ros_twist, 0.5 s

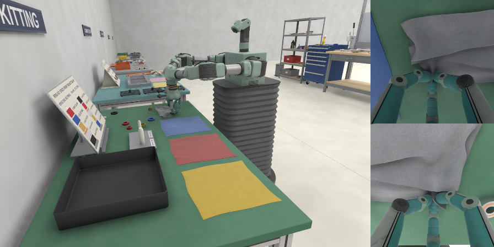R 538 -63 19, 1 1 -100, -51 -86 -1, 2, tips 0 -8 145, 14 8 143, 2 3 144. L 550 79 18, 0 1 -100, 49 -87 0, 2, tips 0 9 145, 8 -5 143, -7 -4 144. Base. Camera 799 1457 481, -21 -91 -37, -97 24 -5

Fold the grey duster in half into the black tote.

right_twist: {linear: {x: 0.006, y: -0.002, z: 0.030}, angular: {x: 0.00, y: 0.00, z: 0.00}}
right_gripper: {position: 0.002}
right_thumb: {thumb_x: 0.000, thumb_y: 0.000, thumb_z: 0.000}
right_index: {index_x: 0.000, index_y: 0.000, index_z: 0.000}
right_middle: {middle_x: 0.000, middle_y: 0.000, middle_z: 0.000}
left_twist: {linear: {x: -0.003, y: 0.001, z: 0.031}, angular: {x: 0.00, y: 0.00, z: 0.00}}
left_gripper: {position: 0.000}
left_thumb: {thumb_x: 0.000, thumb_y: 0.000, thumb_z: 0.000}
left_index: {index_x: 0.000, index_y: 0.000, index_z: 0.000}
left_middle: {middle_x: 0.000, middle_y: 0.000, middle_z: 0.000}
cmd_vel: {linear: {x: 0.000, y: 0.000}, angular: {z: 0.000}}
